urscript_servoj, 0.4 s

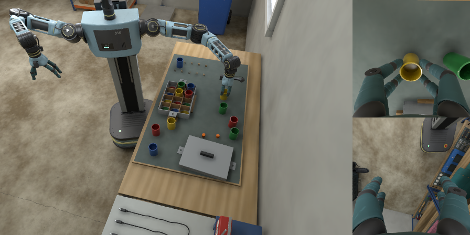R joints 48 112 -28 132 -65 96 119, 296 -369 232, 0 0 -100, 0 100 0, 112, tips 19 -66 131, 19 66 131, -19 66 131, -19 -66 131. L joints 41 83 -40 65 -95 88 -41, 395 640 72, 0 0 -100, 94 -35 0, 31, tips 18 23 131, 19 -24 131, -19 -24 131, -19 23 131. Torso joints 692. Base. Camera 1359 204 1135, -60 8 -80, 13 99 1
servoj([0.8442, 1.9490, -0.4948, 2.3010, -1.1267, 1.6791, 2.0847]) # right
rq_move(0) # right
set_thumb([0.019, -0.066, 0.131]) # right
set_index([0.019, 0.066, 0.131]) # right
set_middle([-0.019, 0.066, 0.131]) # right
set_ring([-0.019, -0.066, 0.131]) # right
servoj([0.7102, 1.4478, -0.7021, 1.1281, -1.6590, 1.5421, -0.7157]) # left
rq_move(184) # left
set_thumb([0.018, 0.023, 0.131]) # left
set_index([0.019, -0.024, 0.131]) # left
set_middle([-0.019, -0.024, 0.131]) # left
set_ring([-0.019, 0.023, 0.131]) # left
set_torso([0.692])
set_base([0.000, 0.000, 0.0000])

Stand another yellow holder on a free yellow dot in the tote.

servoj([0.8432, 1.9476, -0.4934, 2.3008, -1.1272, 1.6799, 2.0857]) # right
servoj([0.7105, 1.4463, -0.7022, 1.1264, -1.6596, 1.5417, -0.7168]) # left
rq_move(222) # left
set_thumb([0.018, 0.018, 0.130]) # left
set_index([0.019, -0.015, 0.130]) # left
set_middle([-0.019, -0.016, 0.129]) # left
set_ring([-0.019, 0.015, 0.130]) # left
set_base([0.000, 0.000, -0.0003])
